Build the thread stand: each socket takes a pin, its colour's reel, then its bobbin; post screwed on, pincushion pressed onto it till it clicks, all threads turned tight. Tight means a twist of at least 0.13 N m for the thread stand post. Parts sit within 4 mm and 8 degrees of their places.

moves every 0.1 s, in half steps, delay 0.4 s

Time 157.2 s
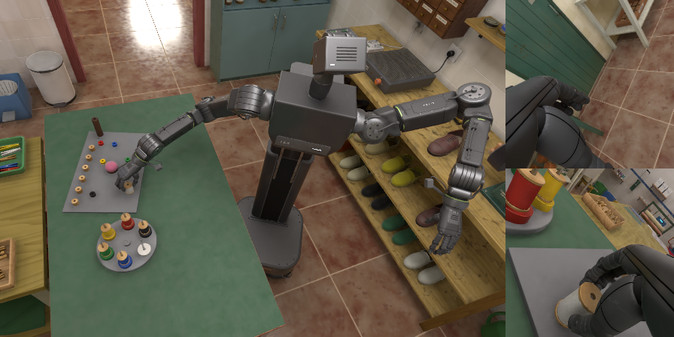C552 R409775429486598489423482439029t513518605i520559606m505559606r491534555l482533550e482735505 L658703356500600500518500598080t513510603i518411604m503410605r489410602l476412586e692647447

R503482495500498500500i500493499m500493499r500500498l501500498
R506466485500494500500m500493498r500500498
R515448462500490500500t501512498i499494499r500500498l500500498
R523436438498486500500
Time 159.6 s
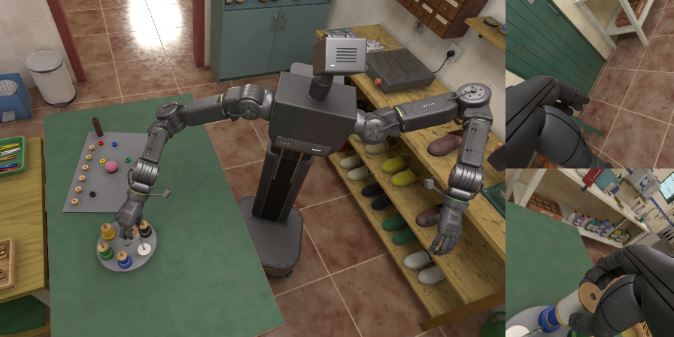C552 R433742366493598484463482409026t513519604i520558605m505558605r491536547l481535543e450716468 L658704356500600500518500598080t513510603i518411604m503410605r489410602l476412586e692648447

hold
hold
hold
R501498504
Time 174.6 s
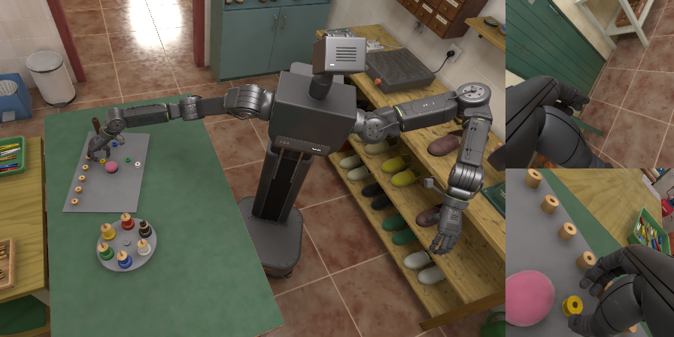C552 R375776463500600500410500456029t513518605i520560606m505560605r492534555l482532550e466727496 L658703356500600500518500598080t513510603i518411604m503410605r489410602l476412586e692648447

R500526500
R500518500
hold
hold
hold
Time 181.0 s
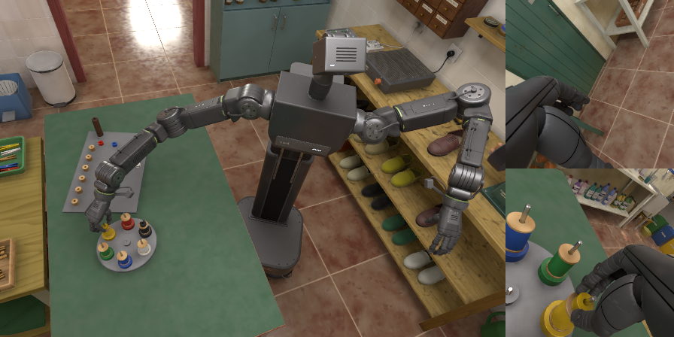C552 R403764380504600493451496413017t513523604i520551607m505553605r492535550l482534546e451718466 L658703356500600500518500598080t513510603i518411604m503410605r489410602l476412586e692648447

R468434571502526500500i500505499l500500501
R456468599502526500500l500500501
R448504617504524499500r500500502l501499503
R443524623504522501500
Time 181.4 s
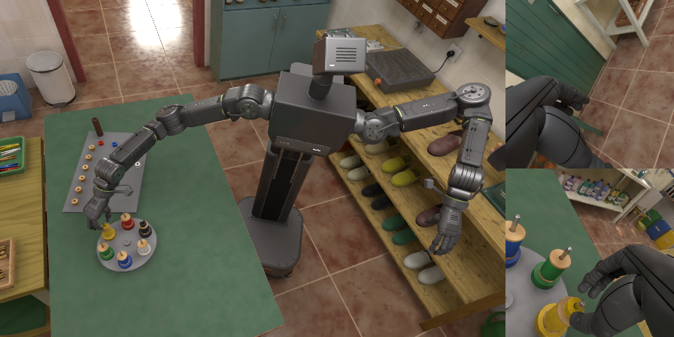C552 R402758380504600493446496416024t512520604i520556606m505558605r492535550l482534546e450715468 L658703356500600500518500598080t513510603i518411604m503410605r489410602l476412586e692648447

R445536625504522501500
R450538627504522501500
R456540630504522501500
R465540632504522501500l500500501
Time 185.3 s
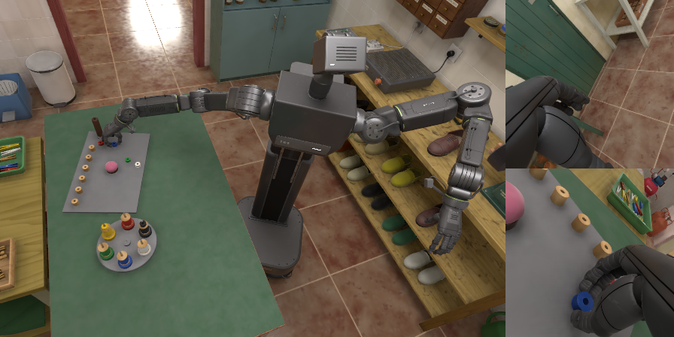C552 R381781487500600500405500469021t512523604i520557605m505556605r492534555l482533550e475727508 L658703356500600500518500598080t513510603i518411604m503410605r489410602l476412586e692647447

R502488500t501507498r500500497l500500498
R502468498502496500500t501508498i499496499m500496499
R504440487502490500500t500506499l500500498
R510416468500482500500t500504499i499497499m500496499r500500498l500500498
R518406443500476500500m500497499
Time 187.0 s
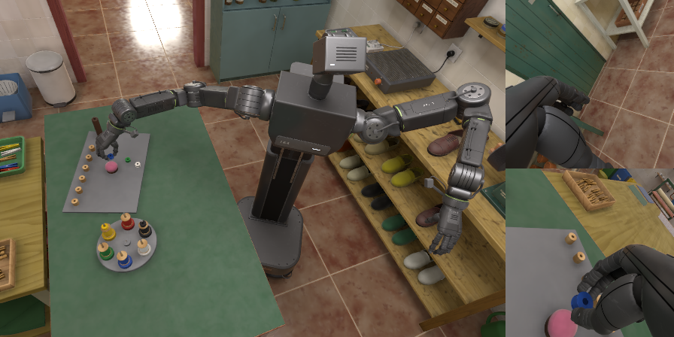C552 R393754447500600501422500437016t513525605i520553606m505553606r491535550l482534545e468719508 L658703356500600500518500598080t513510603i518411604m503410605r489410602l476412586e692647447

R543498366498478498500
R543498366498478500500
R543498366498478500500
R540500373498478500500
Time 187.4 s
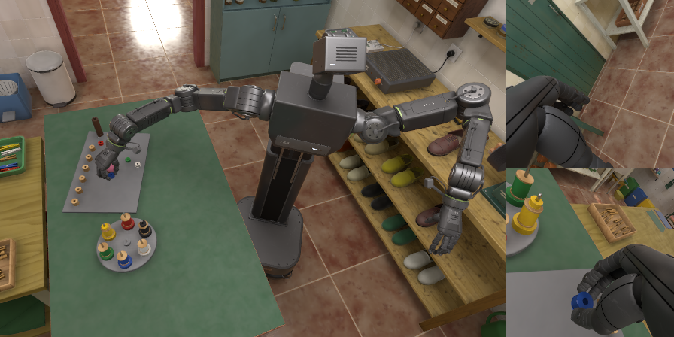C552 R400752423499600501432500426016t513525604i520553606m505554606r491535550l482534545e460717499 L658703356500600500518500598080t513510603i518411604m503410605r489410602l476412586e692647447

R538498383498480500500
R532498396498482500500
R526498403498484500500e486488417
R526498401498484500500e508544412
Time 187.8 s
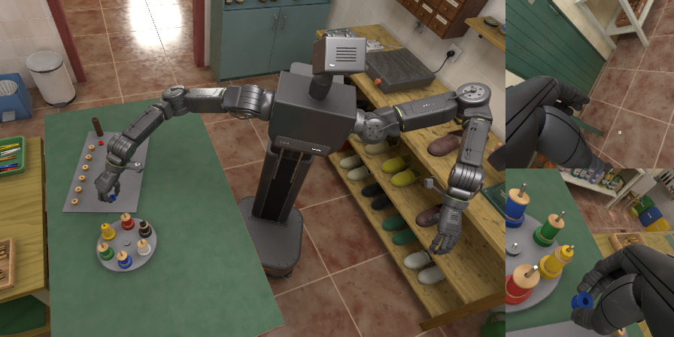C552 R407753400500600501442500418016t513525604i520553606m505554606r491535550l482534545e452711487 L658703356500600500518500598080t513510603i518411604m503410605r489410602l476412586e692648447

R531500392498482498500e522574398
R536500384498482500500
R537502392498482500500
R530502413498484502500
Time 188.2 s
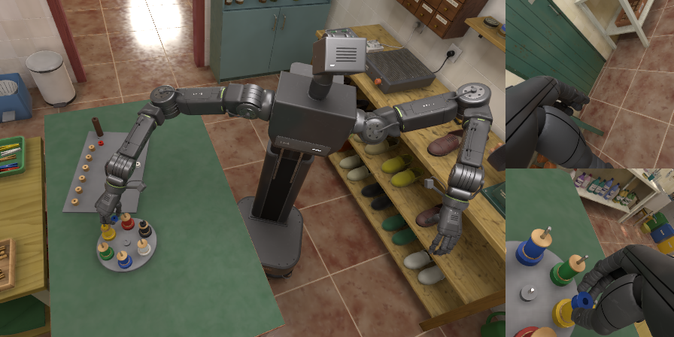C552 R412753381499600501452501412016t513525604i520553606m505554606r491535550l482534545e446701472 L658703356500600500518500598080t513510603i518411604m503410605r489410602l476412586e692647447

R522502444
R510500472498494500500
hold
hold
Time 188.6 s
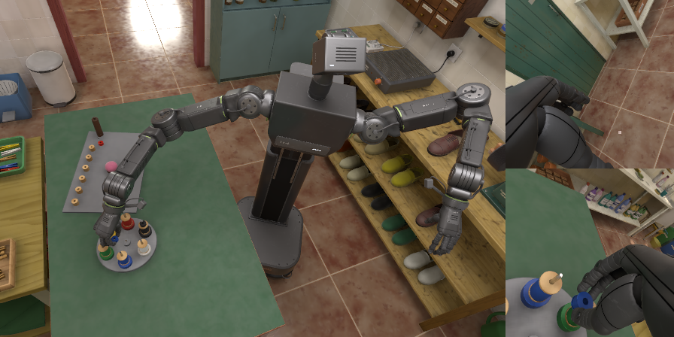C552 R417753364500600501460501408016t513525604i520553606m505554606r491535550l482534545e450713454 L658703356500600500518500598080t513510603i518411604m503410605r489410602l476412586e692648447

hold
hold
R507508507498500498500
R512516512493500497500
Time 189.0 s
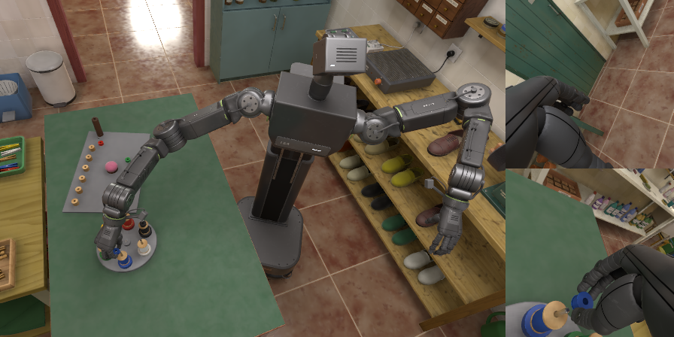C552 R420754354500600500466500406016t513525604i520553606m505554606r491535550l482534545e452715447 L658703356500600500518500598080t513510603i518411604m503410605r489410602l476412586e692647447

R512522512
R507522509
R505528503
R504534501t500506498i499496498m500496498
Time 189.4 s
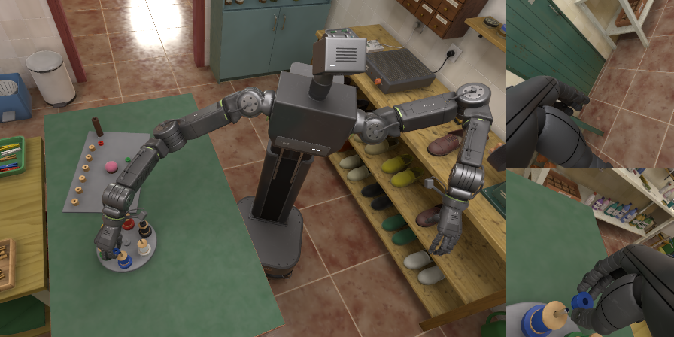C552 R420754354500600500466500406016t513525604i520553606m505554606r491535550l482534545e452715447 L658703356500600500518500598080t513510603i518411604m503410605r489410602l476412586e692648447

R504534499
R502528502
hold
hold
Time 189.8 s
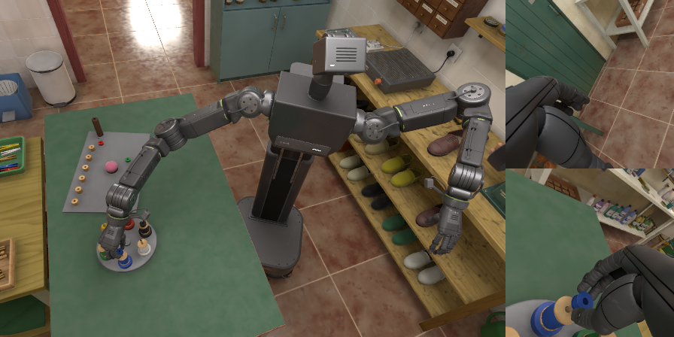C552 R422758356501600497466498406016t513525604i520553606m505554606r491535550l482534545e452717450 L658703356500600500518500598080t513510603i518411604m503410605r489410602l476412586e692648447

hold
hold
hold
R500500502500504500500t500503500i500498500m500498500
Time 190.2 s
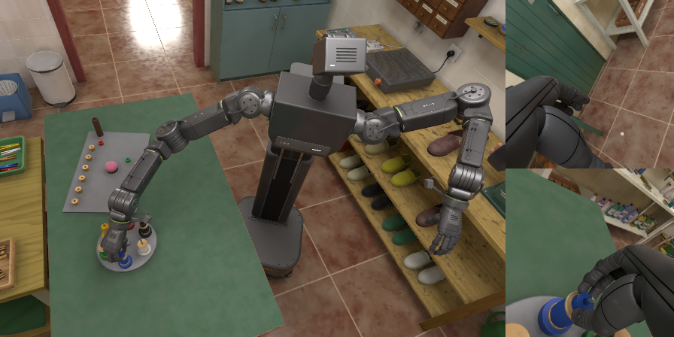C552 R422764355501600497466498406016t513524604i520552605m505553605r491535550l482534545e453719449 L658703356500600500518500598080t513510603i518411604m503410605r489410602l476412586e692648447

R500500502500506500500t500501500i500501500m500500501
R500500502500508500500t500499500m500501500
R500498502500510500500t500499500i500502500m500502500
R500480502498512502500t500498500i500502500m500502499
R501456504494514503500t500497500i500503500m500503500
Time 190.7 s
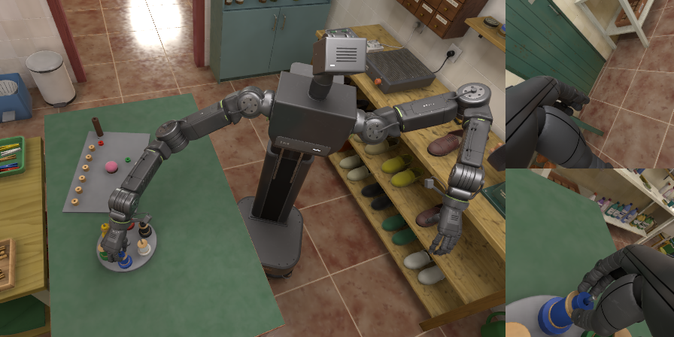C552 R422764355501600497465498406016t512524604i520553605m505553605r491535550l482534545e453719449 L658703356500600500518500598080t513510603i518411604m503410605r489410602l476412586e692648447

R500426514492516503500t500496500i500504500m500505500r500500501l500500501
R496406531492518503500i500504500r500499503l500499502
R489408562493518505500i500503500r500499504l500499503
R481424590493518505500r500500504l501499502
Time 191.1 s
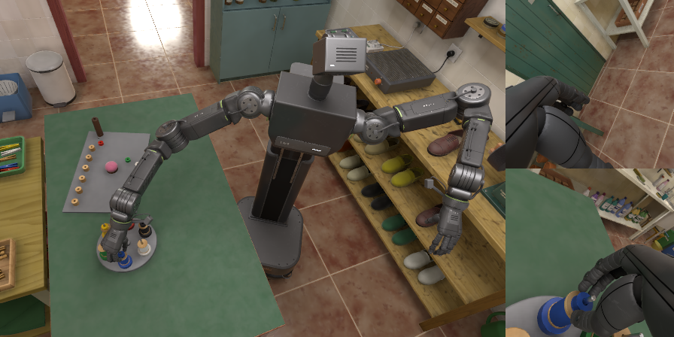C552 R422763355501600497461498408020t512523604i520555605m505555605r491535550l482534545e453719449 L658703356500600500518500598080t513510603i518411604m503410605r489410602l476412586e692648447

R480454600492514503500r500500502l501499502e465400608
R485476593494512503500r500500502l500500501e479420596
R490492584496508503500l500500501e504484582
R485498595498510502500
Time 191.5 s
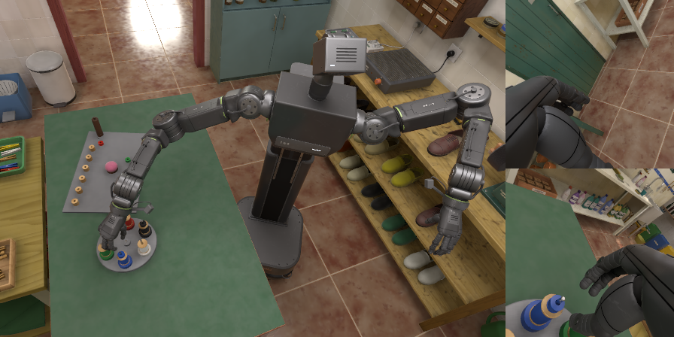C552 R421749360498600493451493413028t512519604i520559605m505560605r492534552l482533547e450714457 L658703356500600500518500598080t513510603i518411604m503410605r489410602l476412586e692648447

R476500615498514500500
R469500634500518500500
R468500640500520502500
R468500640502518502500
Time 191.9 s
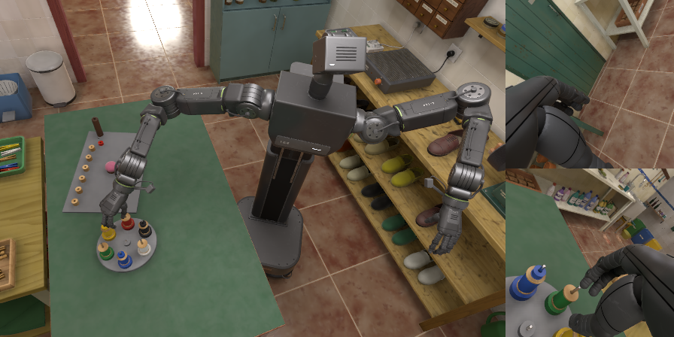C552 R418744377494599489445487418029t512519604i520560605m505560605r492534555l482533549e446702474 L658703356500600500518500598080t513510603i518411604m503410605r489410602l476412586e692647447

R471500638502518502500
R471504636504518499500e560528576
R471506636504518499500e559520572
R471510634502518500500e560516568
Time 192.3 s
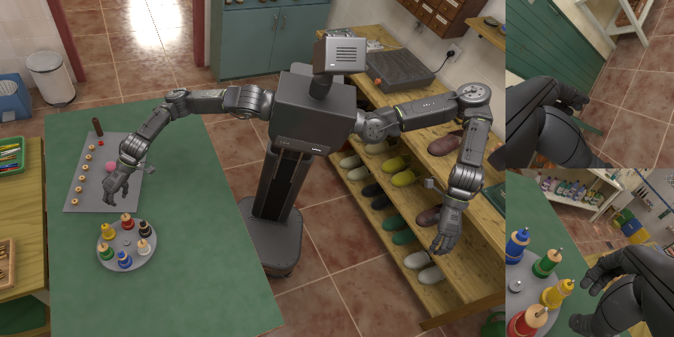C552 R414743398493599488437486424029t512519604i520560605m505560605r492534556l482533550e455715489 L658703356500600500518500598080t513510603i518411604m503410605r489410602l476412586e692647447

R471516636502518500500
R473524633502518500500
R472532631504518499500
R474542625506518497500
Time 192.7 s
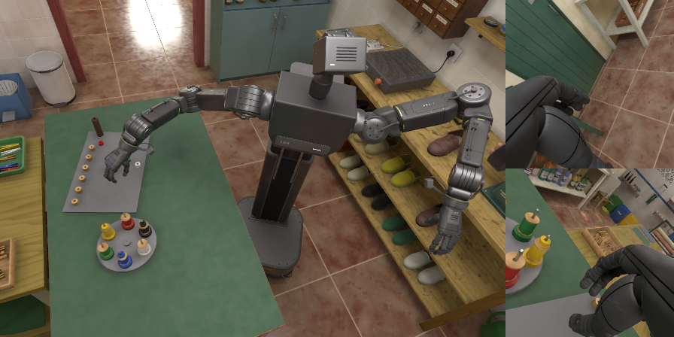C552 R409744421492599490429487430029t512519604i520560605m505560605r492534556l482533550e465721503 L658703356500600500518500598080t513510603i518411604m503410605r489410602l476412586e692647447

R473554621507518495500e550524521
R475572609507518493500e546532508
R479588594507518491500
R484598573507518491500
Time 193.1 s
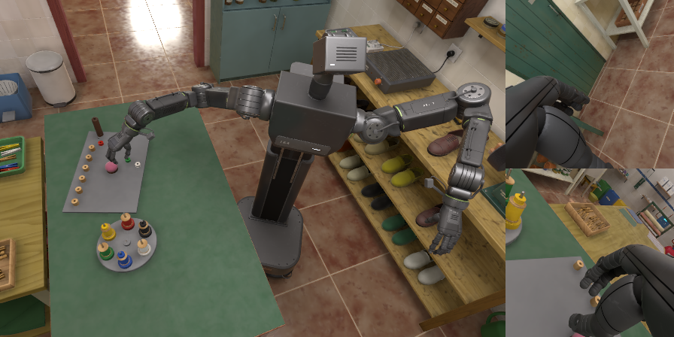C552 R404748444491599492422488438029t512519604i520560605m505560605r492534556l482533550e476723513 L658703356500600500518500598080t513510603i518411604m503410605r489410602l476412586e692647447

R489602552507518493500
R494588529507516493500
R498568512505516493500
R499540504505512495500
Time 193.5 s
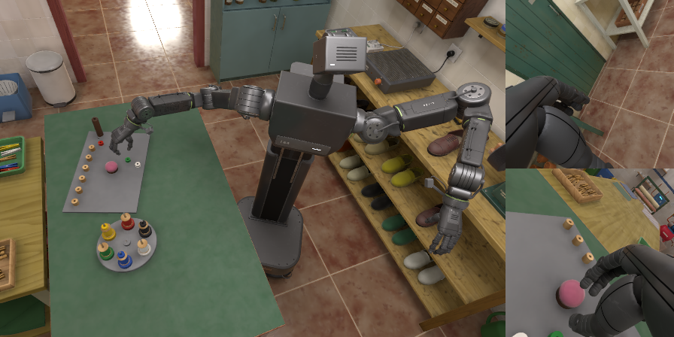C552 R400760462495600496416493446029t512519604i520560605m505560605r492534556l482533550e484728515 L658703356500600500518500598080t513510603i518411604m503410605r489410602l476412586e692647447

hold
hold
R500498500500500500500
hold
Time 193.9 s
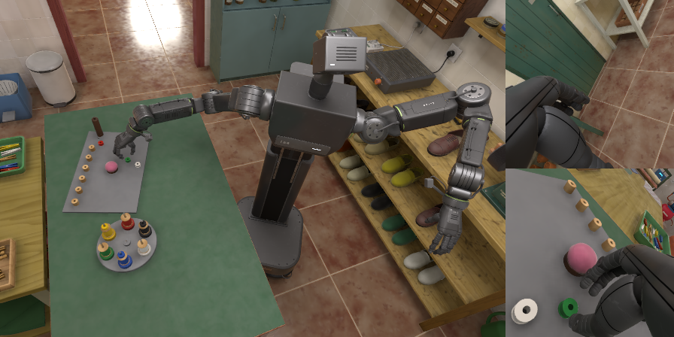C552 R400775468499600499411499455029t512519604i520560605m505560605r492534556l482533550e486732513 L658703356500600500518500598080t513510603i518411604m503410605r489410602l476412586e692647447

hold
R500512498
R502522498
R502530498
R500528500
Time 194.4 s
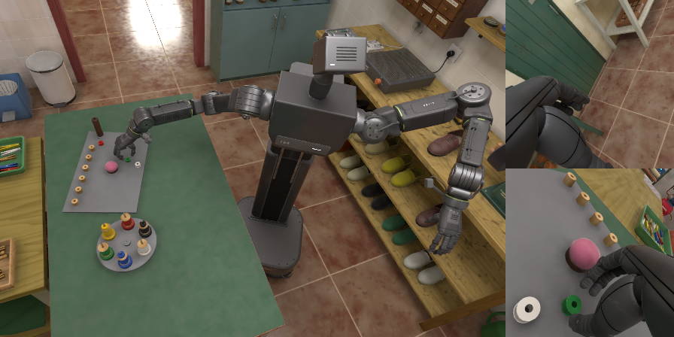C552 R399776468500600500410500456029t512519604i520560605m505560605r492534556l482533550e486732512 L658703356500600500518500598080t513510603i518411604m503410605r489410602l476412586e692647447

R500518500
hold
hold
hold
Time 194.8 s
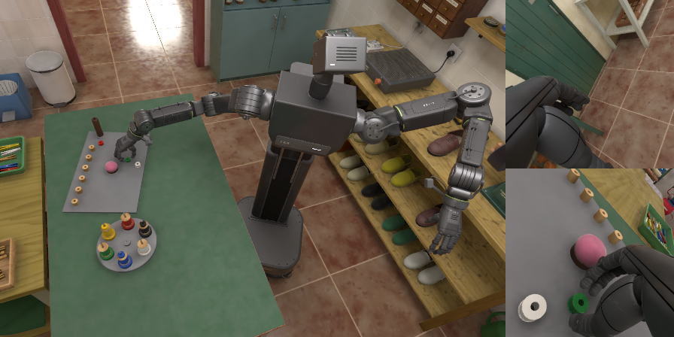C552 R400780467500600500410500456029t512519604i520560605m505560605r492534556l482533550e486733511 L658703356500600500518500598080t513510603i518411604m503410605r489410602l476412586e692647447

Rt500503500i500498500m500497500
Rt500505500i500496500m500495500
Rt500505500i500496500m500495500
Rt500505500i500496500m500495500
Rt500504500i500496500m500495500
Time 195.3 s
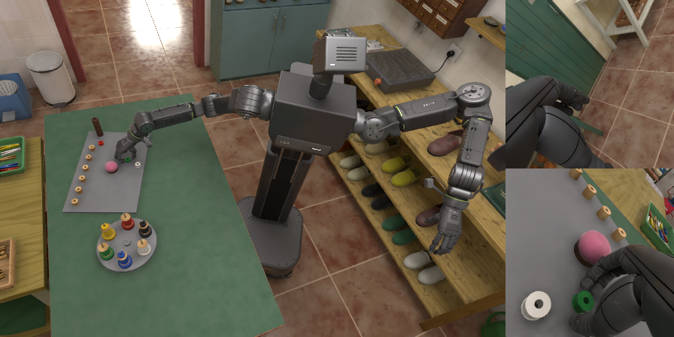C552 R400781467500600500410500456028t512519604i520560605m505560605r492534556l482533550e487734511 L658703356500600500518500598080t513510603i518411604m503410605r489410602l476412586e692647447

Rt500499500i500496500m500499500
Ri500495500
Rt501505499i499500500m500497499
R500496500t501510498i499500500m500496499r500500498l500500498
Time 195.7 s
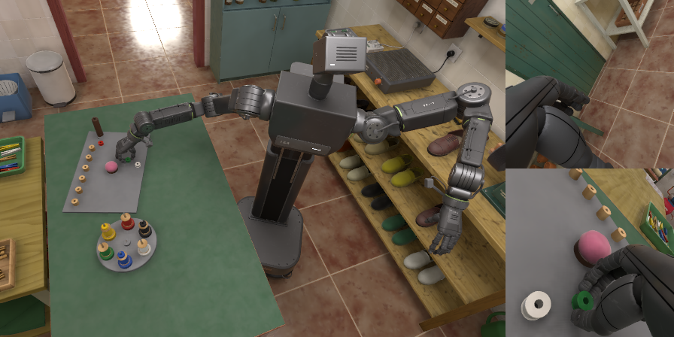C552 R400781467500600500410500456019t512524605i520555605m505555605r492534556l482533550e487734511 L658703356500600500518500598080t513510603i518411604m503410605r489410602l476412586e692647447

R500480500498498498500t501508498i500501499m500497499l501500498
R499458496498494498500t500506499i500498499r500500497
R500430484500488500500t500505499l500501498
R501410465500484500500r500501498
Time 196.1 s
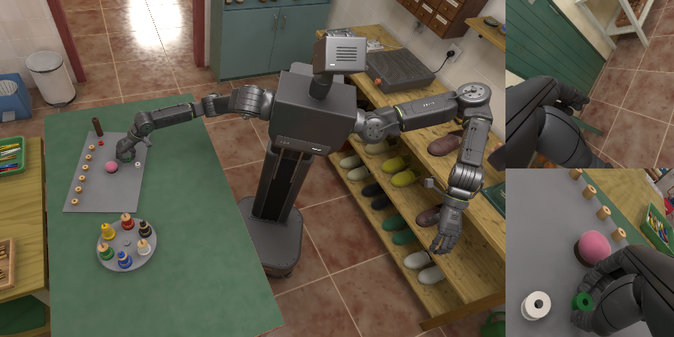C552 R400781467500600500410500456017t513523605i520553606m505553605r492534556l482533550e487734511 L658703356500600500518500598080t513510603i518411604m503410605r489410602l476412586e692647447

R503404439500480500500
R504410417500478500500
R505428396500476500500t500506498m500496498r500501499
R505442384500476500500l501500499
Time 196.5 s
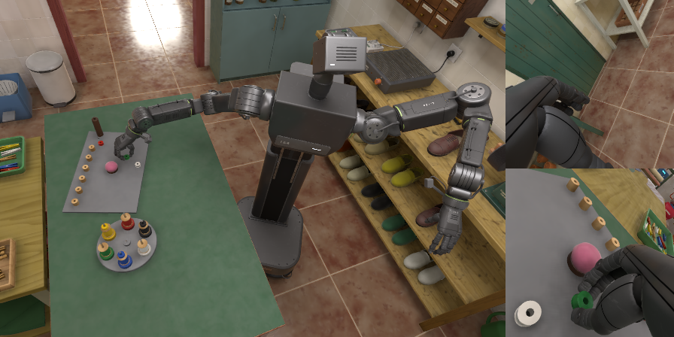C552 R399775466500600500411500454016t513525605i520554605m505554606r492534553l482533547e485732512 L658703356500600500518500598080t513510603i518411604m503410605r489410602l476412586e692647447

R506458374500476498500r500500499
R508468372500478498500m500496499r500500499
R507478370498480500500
R507484370498480500500
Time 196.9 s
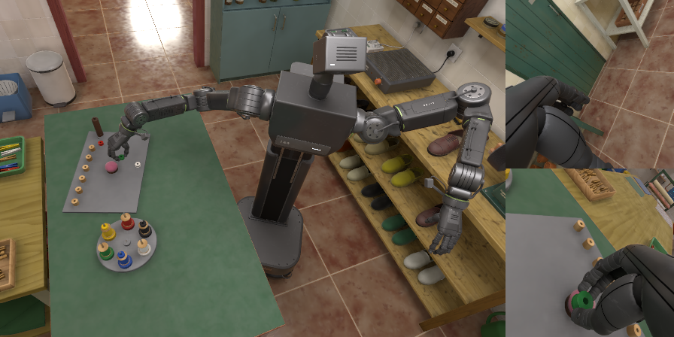C552 R400759451500600500419500441016t513525604i520554605m505553605r492535551l482534546e478727511 L658703356500600500518500598080t513510603i518411604m503410605r489410602l476412586e692647447

R507490370498482500500e439470430
R507494368498482500500
R507498368498482500500
R507500368498482500500
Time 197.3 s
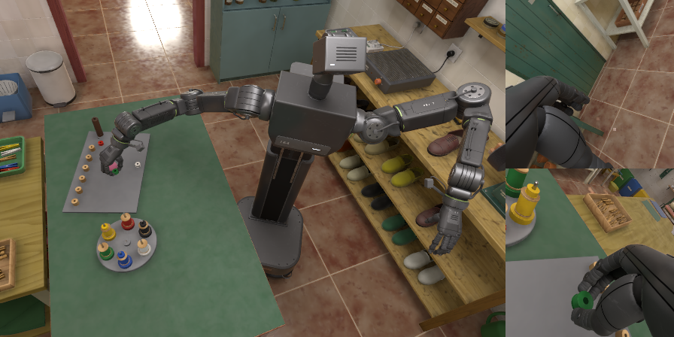C552 R401754432501600500426501432016t513525604i520554605m505553605r492535550l482534545e467724502 L658703356500600500518500598080t513510603i518411604m503410605r489410602l476412586e692647447

R507500368498482500500
R505500370498482500500
R504500372498482500500
R502500374498482500500
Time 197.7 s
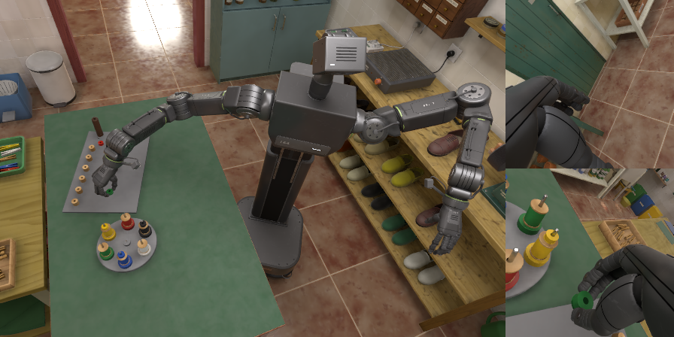C552 R402753406501600500435501424016t513525604i520554605m505553606r492535550l482534545e456718489 L658703356500600500518500598080t513510603i518411604m503410605r489410602l476412586e692647447

R505500378498484500500
R507500384498484500500
R508502404498486502500
R508504430496488503500
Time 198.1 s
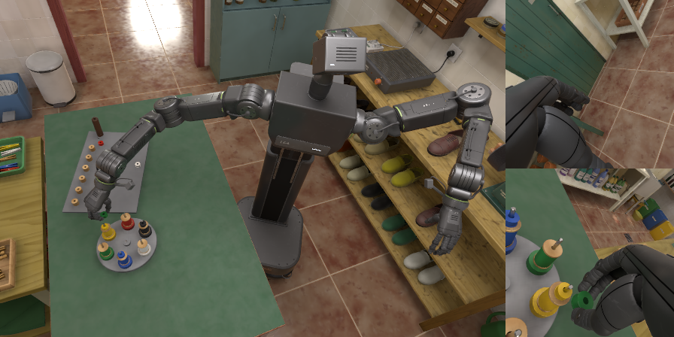C552 R402753386501600501443501418016t513525604i520554605m505553606r492535550l482534545e448710472 L658703356500600500518500598080t513510603i518411604m503410605r489410602l476412586e692647447

R506504461
hold
hold
hold
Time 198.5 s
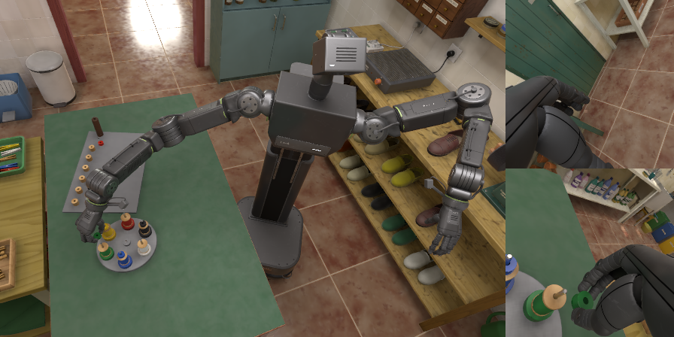C552 R402754365501600501451501413016t513525604i520554605m505553606r492535550l482534545e450714451 L658703356500600500518500598080t513510603i518411604m503410605r489410602l476412586e692647447

hold
R509506505499500504500
R517514508499500508500
R518518510
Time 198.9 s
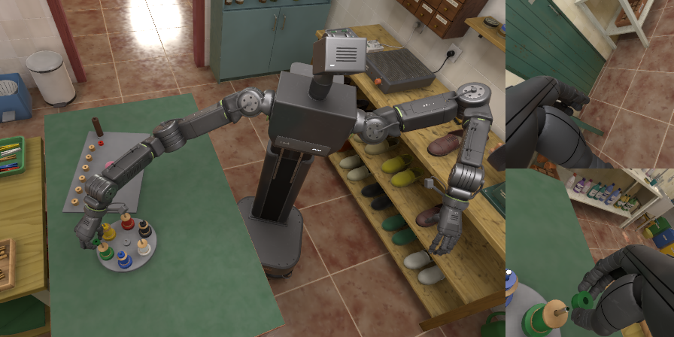C552 R403754361500600500453500412016t513525604i520554605m505553606r492535550l482534545e452714446 L658703356500600500518500598080t513510603i518411604m503410605r489410602l476412586e692647447

R511522506
R505526503498500500500
R504534499
R502534500
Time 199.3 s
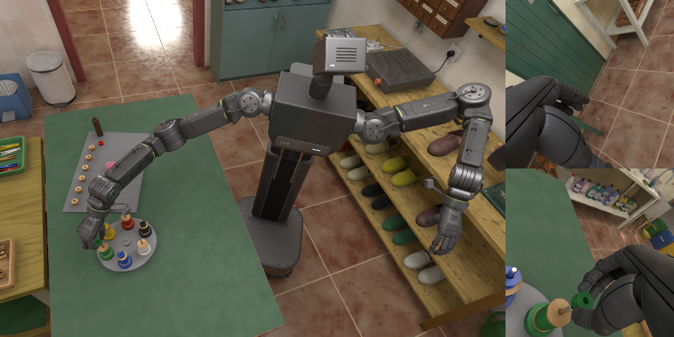C552 R404756362497600499453498412016t513525604i520554605m505553606r492535550l482534545e452715447 L658703356500600500518500598080t513510603i518411604m503410605r489410602l476412586e692647447

R502528500
R500516502
hold
hold
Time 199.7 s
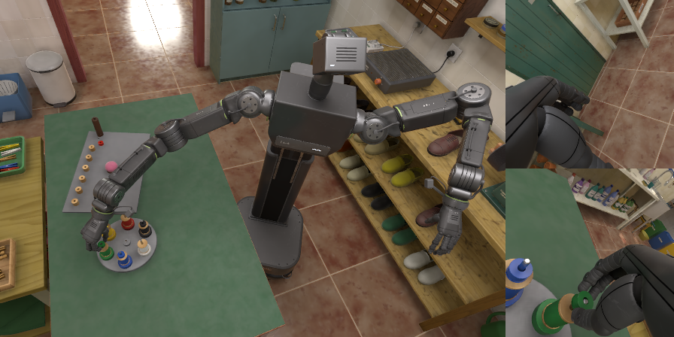C552 R405760362497600499453497412016t513525604i520554605m505553606r492535550l482534545e453717449 L658703356500600500518500598080t513510603i518411604m503410605r489410602l476412586e692647447

R502500502t499506499m499495498r500500499
hold
Rt499504499m500496498
R500500502500502500500t500502500i500499500m501499500
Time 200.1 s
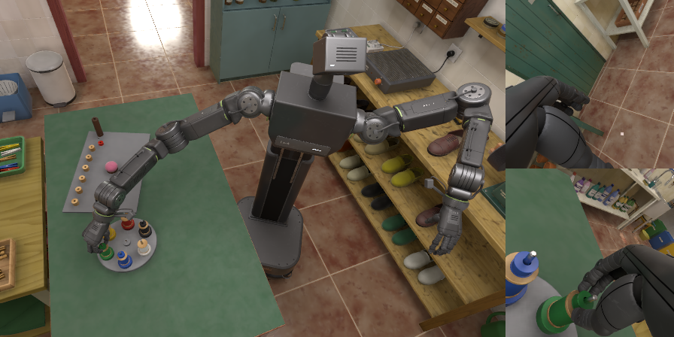C552 R405764362497600499453497412016t513525604i520554605m505553606r492535550l482534545e453719448 L658703356500600500518500598080t513510603i518411604m503410605r489410602l476412586e692647447

R500500502500506500500t501500500i500501500m501501500r500500501
R500500502500508500500t501499500i500502500m500502500
R500496502500510500500t501498500i500503500m500502500
R500480502t500498500i500503500m500503500
R501456504t500496500i500504500m500506500l500500501
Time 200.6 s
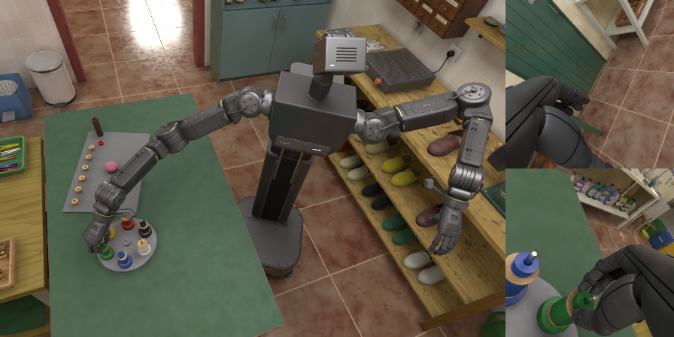C552 R405764362497600499453497412017t512524605i520553605m506554605r492535550l482534545e454719448 L658703356500600500518500598080t513510603i518411604m503410605r489410602l476412586e692647447

R501424510500504500500i500504500m500505500r500500502l500499502
R501406524500506500500r500499504l500499503
R502412556500508498500l500499503
R503438589500510498500t500499500
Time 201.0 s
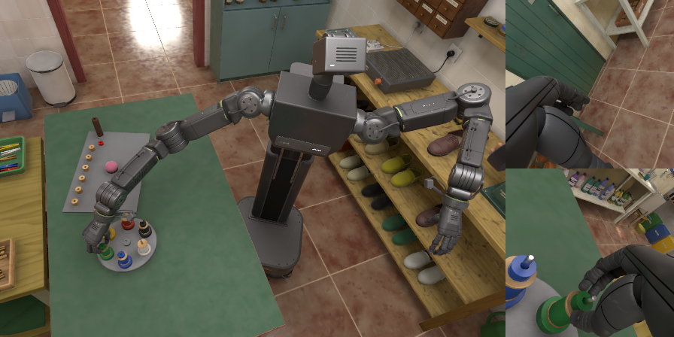C552 R405762362497600499449497414022t513522605i520557605m506557605r492535550l482534545e454719448 L658703356500600500518500598080t513510603i518411604m503410605r489410602l476412586e692647447

R506478612502510498500m500499500r500500501
R509510620502508498500r500500501l500500501e489466623
R511532622e510502614
R510540622502504498500e532538607
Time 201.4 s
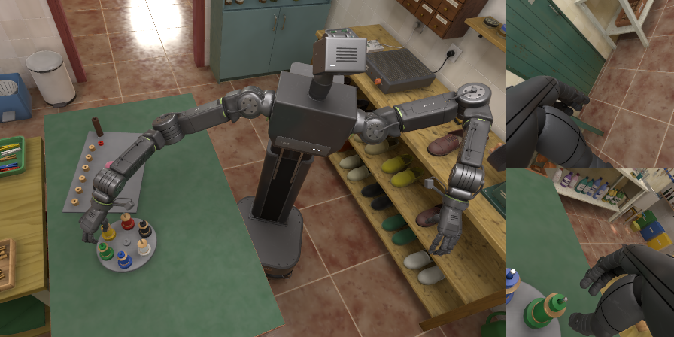C552 R406748367497600499445497416029t513519605i520560605m506561605r492534554l482533549e450714454 L658704356500600501518500598080t513510603i518411604m503410605r489410602l476412586e692647447

R506544626502506498500e547556602
R503544631502508498500e557558599
R503544633502508498500e562552594
R503544633502508500500e565544590
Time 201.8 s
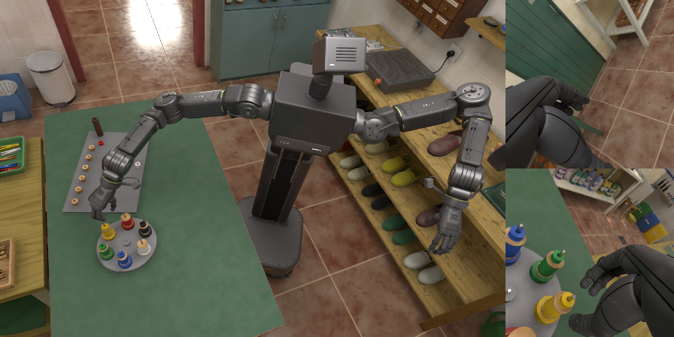C552 R407749385497600499442498419029t513519605i520560605m506560605r492534555l482532550e448708474 L658703356500600500518500598080t513510603i518411604m503410605r489410602l476412586e692648447

R505544631502508500500e567534585
R505546631502508500500
R504546629502508498500
R504544629
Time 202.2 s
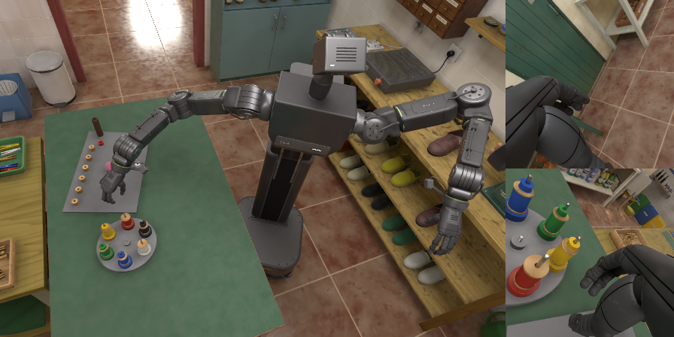C552 R408757408499600499439499421029t513519605i520560605m506560605r492534555l482532550e457718491 L658703356500600500518500598080t513510603i518411604m503410605r489410602l476412586e692647447

R506544626502506498500
R506542624502506500500
R505542620500508500500e571520542
R504538611500508500500e565522531
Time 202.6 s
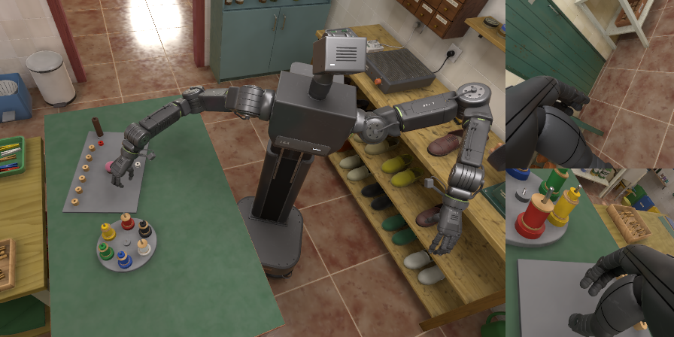C552 R409764427499600500435499424029t513519605i520560605m506560605r492534555l482532550e469723505 L658703356500600500518500598080t513510603i518411604m503410605r489410602l476412586e692647447

R505532588e552516523
R503522562502504500500e531504518
R501514536e516500510
R500506516
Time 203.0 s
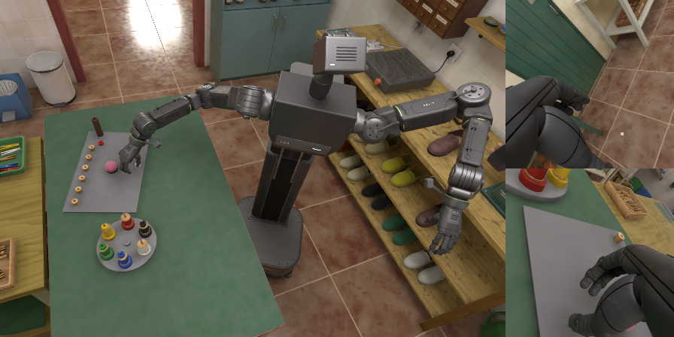C552 R410772451500600500432500426029t513519605i520560605m506560605r492534555l482532550e481725515 L658703356500600500518500598080t513510603i518411604m503410605r489410602l476412586e692647447

hold
hold
hold
hold
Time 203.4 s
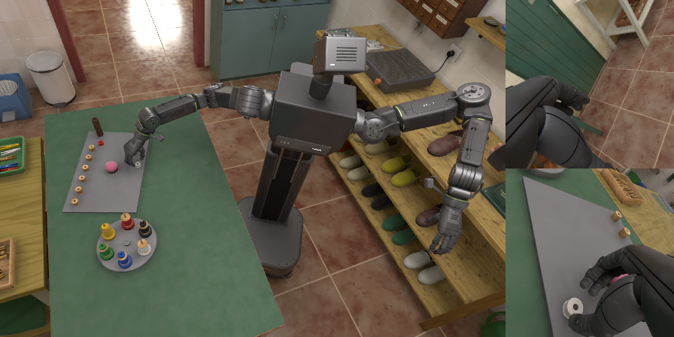C552 R411776462500600500431500428029t513519605i520560605m506560605r492534555l482532550e488727519 L658703356500600500518500598080t513510603i518411604m503410605r489410602l476412586e692648447

R500510500
R498522498
R498528498
R498528500
R500518500
hold
